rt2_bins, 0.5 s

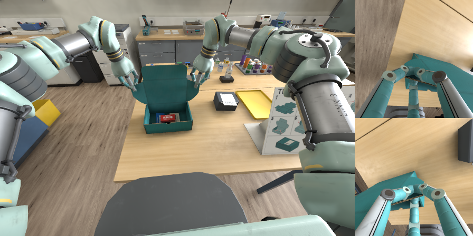R 647 -159 190, 11 17 -98, -77 -61 -19, 0, tips 0 -6 145, 6 2 145, -8 6 145. L 647 156 190, 10 -17 -98, 75 -64 19, 0, tips 0 6 146, 6 -2 145, -8 -5 146. Base. Head -6 46. Camera 108 -8 512, 69 -7 -72, -10 -100 0

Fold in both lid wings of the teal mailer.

0 115 131 128 133 141 63 206 128 128 128 128 128 128 128 128 128 115 125 128 123 141 194 205 128 128 128 128 128 128 128 128 128 128 128 128 128 128
